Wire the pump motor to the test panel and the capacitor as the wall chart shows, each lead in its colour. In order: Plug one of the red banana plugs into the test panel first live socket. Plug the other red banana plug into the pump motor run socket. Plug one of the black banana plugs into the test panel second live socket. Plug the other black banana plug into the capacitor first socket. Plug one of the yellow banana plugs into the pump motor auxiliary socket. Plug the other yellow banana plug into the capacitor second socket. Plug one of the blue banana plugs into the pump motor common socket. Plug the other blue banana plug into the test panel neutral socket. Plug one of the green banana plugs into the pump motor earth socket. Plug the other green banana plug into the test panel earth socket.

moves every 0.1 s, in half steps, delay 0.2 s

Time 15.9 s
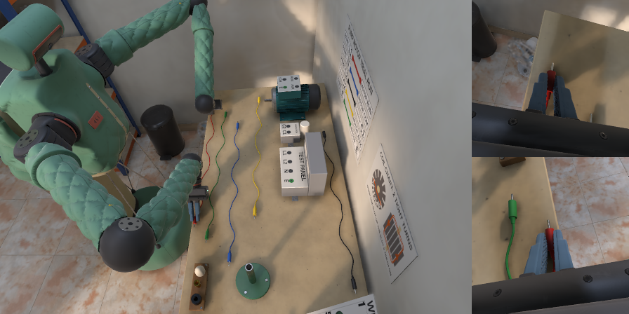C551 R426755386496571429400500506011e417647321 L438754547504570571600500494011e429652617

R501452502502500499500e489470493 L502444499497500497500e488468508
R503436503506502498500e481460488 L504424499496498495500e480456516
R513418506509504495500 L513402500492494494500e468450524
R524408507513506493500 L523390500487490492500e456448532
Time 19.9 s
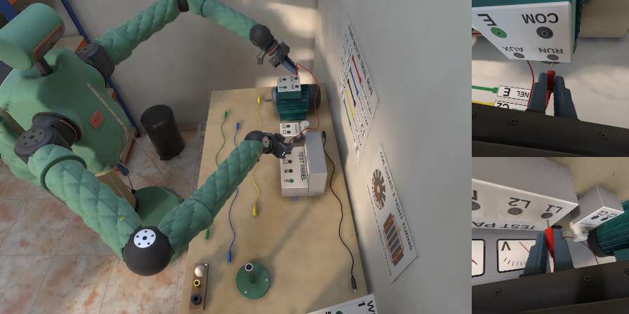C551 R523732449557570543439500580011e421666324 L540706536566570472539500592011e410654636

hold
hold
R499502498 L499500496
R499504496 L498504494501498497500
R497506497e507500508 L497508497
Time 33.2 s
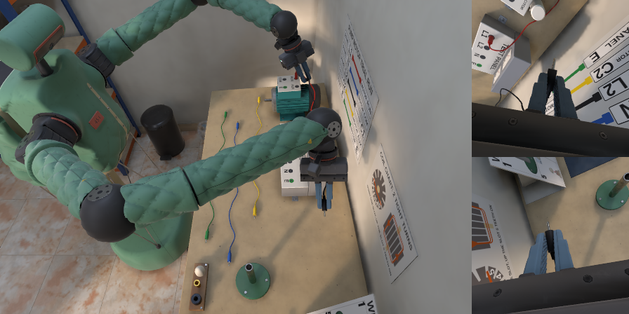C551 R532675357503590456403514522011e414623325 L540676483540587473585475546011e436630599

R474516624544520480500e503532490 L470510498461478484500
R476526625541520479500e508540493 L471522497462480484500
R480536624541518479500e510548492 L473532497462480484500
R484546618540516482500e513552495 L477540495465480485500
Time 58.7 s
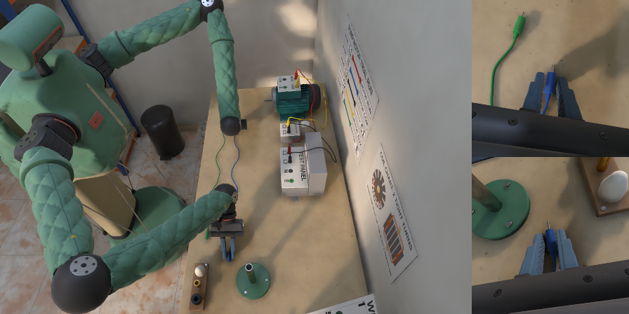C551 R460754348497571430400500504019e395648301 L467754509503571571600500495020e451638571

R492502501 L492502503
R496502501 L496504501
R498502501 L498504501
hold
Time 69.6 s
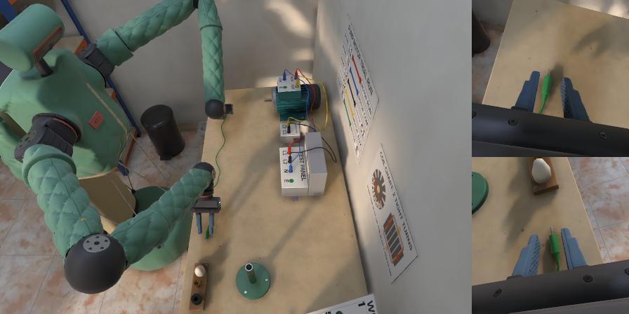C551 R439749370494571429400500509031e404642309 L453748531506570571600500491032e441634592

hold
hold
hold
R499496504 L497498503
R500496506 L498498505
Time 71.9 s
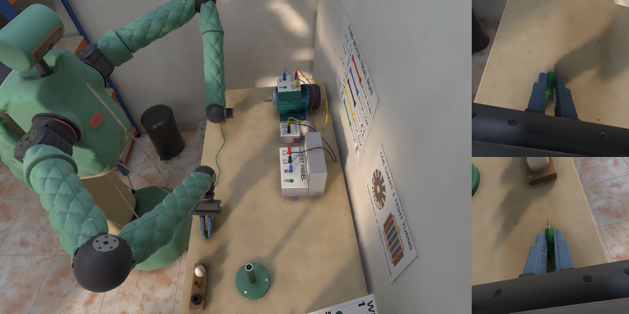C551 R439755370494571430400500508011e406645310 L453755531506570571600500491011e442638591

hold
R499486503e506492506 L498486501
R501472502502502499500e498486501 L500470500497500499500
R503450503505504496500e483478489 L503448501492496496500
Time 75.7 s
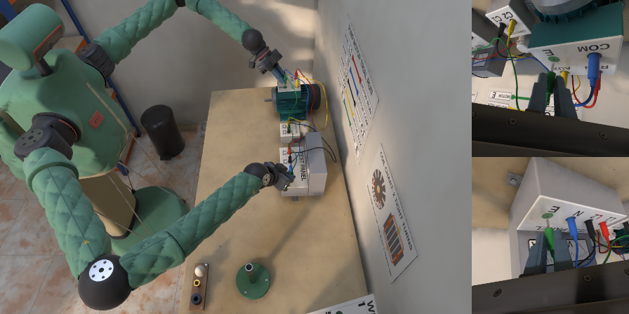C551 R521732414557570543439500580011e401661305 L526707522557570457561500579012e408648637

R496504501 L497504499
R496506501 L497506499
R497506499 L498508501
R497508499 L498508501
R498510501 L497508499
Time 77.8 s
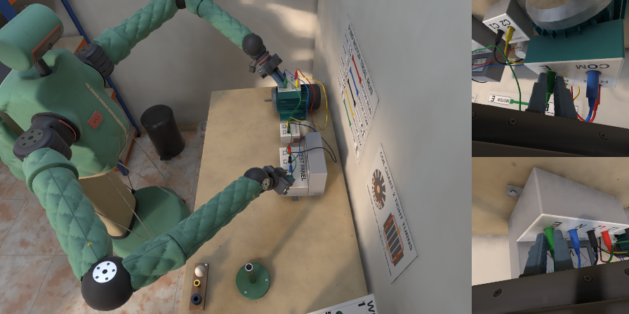C551 R521737415557569544439500579011e402665305 L526712522557570456561500579012e409650636

R497496499
R497498499500500500500e512494509 L497496499
Re512500511 L497498499
hold
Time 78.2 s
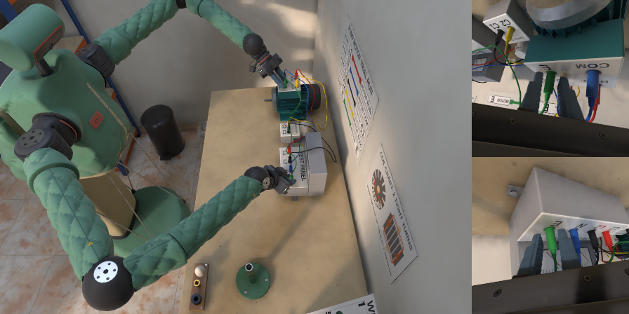C551 R521737415557570543440500580022e402665305 L526712522556570456561501579023e409650637

hold
hold
hold
hold
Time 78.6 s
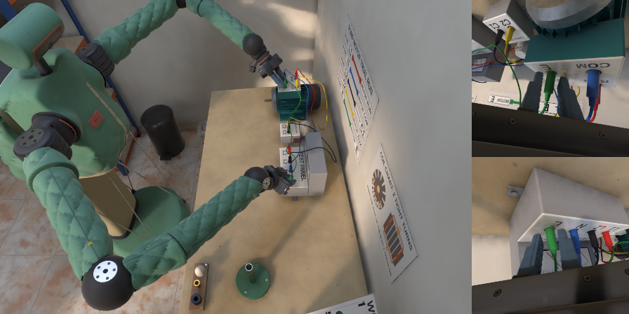C551 R521737414557570543440500580022e402664305 L526712522556570456561500579023e409649637

R490492495 L489492504
R479486488 L479486512
R464476477 L466476525
R455466467 L454466533
R442454457 L443452541
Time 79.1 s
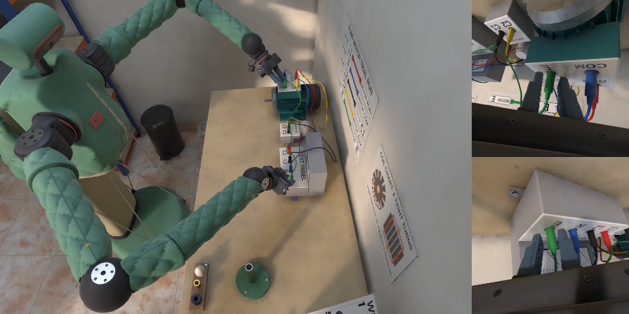C551 R519736413557570543440500580022e400664304 L524711524556570456561500579023e406649638

R434444451500500500540 L434442547500500500540
R433436449500500500540e436476463 L433436549500500500540
R439434454500500500540e440474468 L439434545500500500540e443492531
R449440463500500500530e448482474 L450440539500500500540e453488523
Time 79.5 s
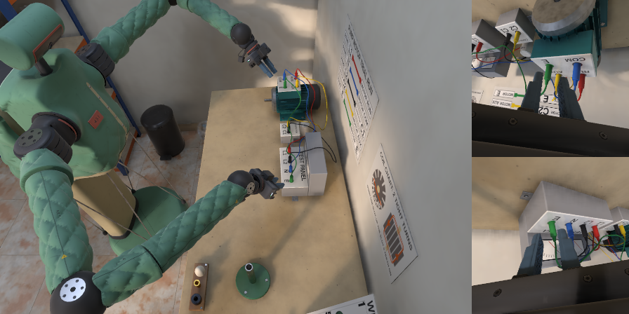C551 R506725403557570543440500580039e382659292 L511700534557570456561500579023e389649650

R460448470 L462446530500500500530
R474464480 L473464520
R483476489501498502500 L484476510
R491488493 L491488505
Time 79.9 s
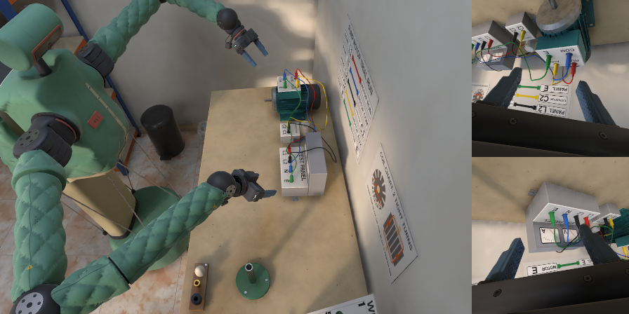C551 R496714396558569543440500580080e372656287 L501689541557569456561500579080e380648654

hold
hold
hold
hold
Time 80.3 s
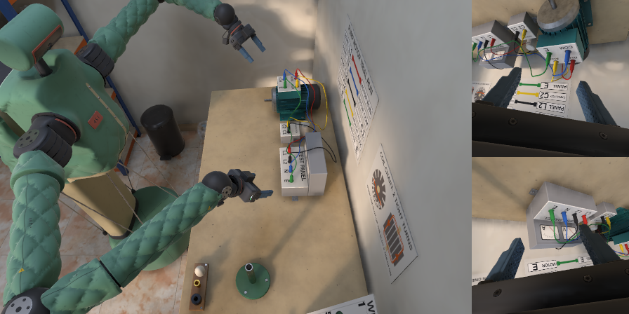C551 R494711394557570544439500580080e369656286 L500686543557570456561500579080e377648655

hold
L498496501
hold
hold
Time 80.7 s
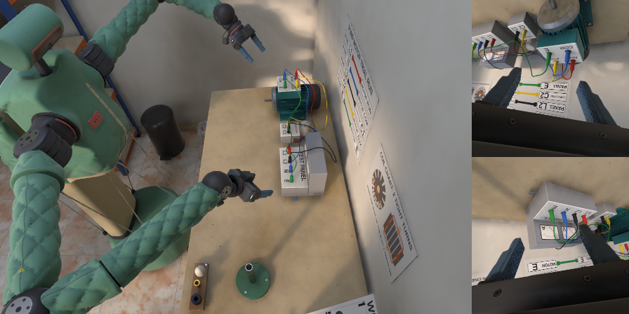C551 R494711394557570544439500580080e369656286 L499686543557570456561500579080e377648655

hold
hold
hold
hold
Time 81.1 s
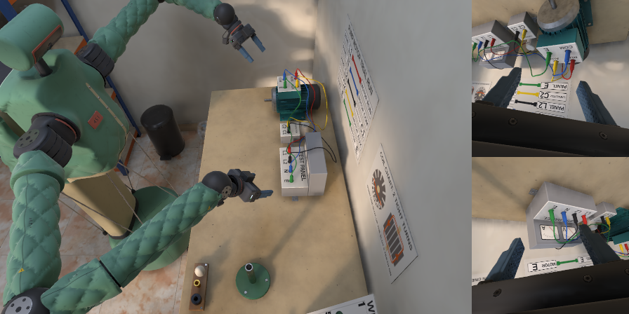C551 R494711394557570544439500580080e369656286 L499686543557570456561500579080e377648655

done
